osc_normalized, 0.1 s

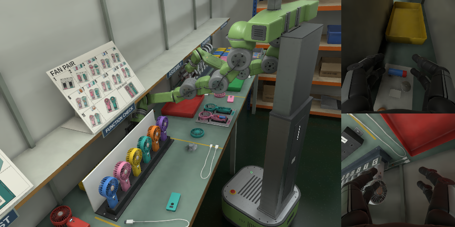R 683 -48 171, 61 -11 -79, 18 98 0, 90, tips 19 -53 147, 18 54 146, -18 53 146, -18 -53 147. L 506 612 57, -31 70 -64, 91 41 0, 60, tips 19 38 146, 18 -38 146, -18 -38 147, -18 38 147. Base. Camera -539 1221 913, 65 -56 -51, -70 -71 -10

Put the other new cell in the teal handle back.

[0.000, 0.000, 0.000, 0.000, 0.000, 0.000, -0.44, 0.000, 0.000, 0.000, 0.000, 0.000, 0.000, 0.000, 0.000, 0.000, 0.000, 0.000, 0.000, 0.000, 0.004, -0.034, 0.000, 0.000, 0.000, 0.04, 0.000, 0.000, 0.000, 0.000, 0.000, 0.000, 0.000, 0.000, 0.000, 0.000, 0.000, 0.000, 0.000, 0.000, 0.000]
